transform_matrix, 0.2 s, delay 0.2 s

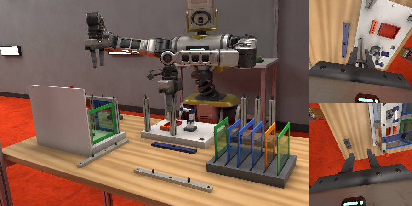R 380 -401 315, 0 0 -100, 100 -9 0, 39. L 446 14 144, 0 0 -100, -100 8 0, 20. Base. Camera 1548 579 477, -84 -49 -24, -49 87 -7
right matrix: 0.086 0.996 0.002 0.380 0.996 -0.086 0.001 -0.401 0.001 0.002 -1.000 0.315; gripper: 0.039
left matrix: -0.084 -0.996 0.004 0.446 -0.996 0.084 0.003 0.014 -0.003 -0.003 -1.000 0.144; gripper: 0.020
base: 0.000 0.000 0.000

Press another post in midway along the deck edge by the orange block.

right matrix: 0.086 0.996 0.002 0.379 0.996 -0.086 0.001 -0.400 0.001 0.002 -1.000 0.315
left matrix: -0.084 -0.996 0.003 0.446 -0.996 0.084 0.003 0.014 -0.003 -0.003 -1.000 0.134; gripper: 0.000
base: 0.000 0.000 0.001
